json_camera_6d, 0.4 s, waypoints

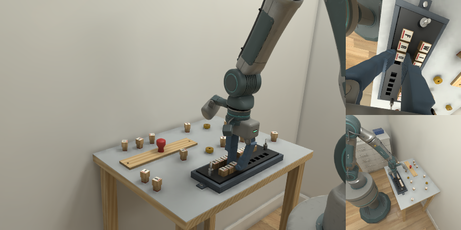R 176 143 965, -4 94 35, -66 -29 70, 19. Camera 494, 2 -94 -34
{"arm": {"position": [0.176, 0.143, 0.965], "rotation": [-0.753, 0.205, -0.625, -0.657, -0.288, 0.697], "gripper": 0.019}}

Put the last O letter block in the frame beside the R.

{"arm": {"position": [0.177, 0.144, 0.966], "rotation": [-0.753, 0.205, -0.626, -0.657, -0.289, 0.696], "gripper": 0.034}}
